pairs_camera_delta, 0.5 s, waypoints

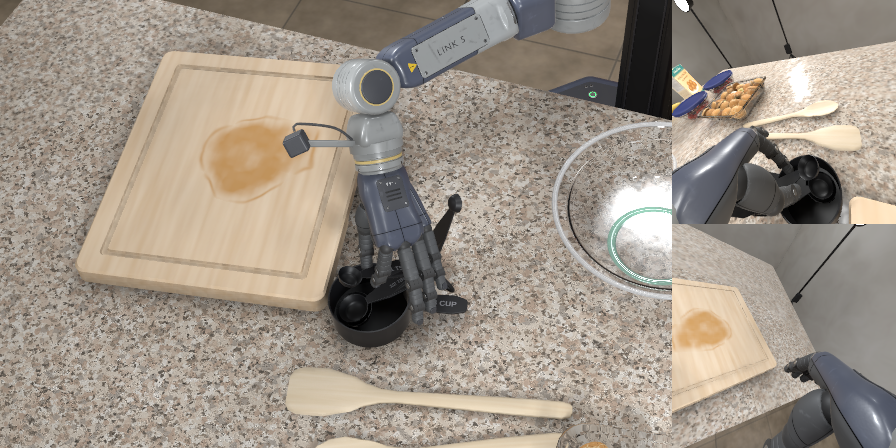R -70 -458 1620, 11 59 80, -93 35 -13, 96, tips 15 -12 123, 21 106 124, 4 106 125, -13 107 122, -28 104 102. L 50 58 1418, -10 68 72, -42 -69 59, 53, tips 19 -31 125, 20 -59 126, 4 -139 114, -16 -134 108, -36 -120 90. Camera 1264, -11 -60 -80

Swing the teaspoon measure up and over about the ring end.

R: position x=+0 y=+0 z=+0 rotation rx=-0.1 ry=+0.0 rz=+0.0 | L: position x=+26 y=-35 z=-26 rotation rx=+0.1 ry=+0.0 rz=+0.0 grip=-15 thumb thumb_x=+0 thumb_y=-4 thumb_z=+0 index index_x=+0 index_y=+4 index_z=-1 middle middle_x=+0 middle_y=+1 middle_z=+0 ring ring_x=+0 ring_y=+0 ring_z=+1 little little_x=+0 little_y=+1 little_z=+1
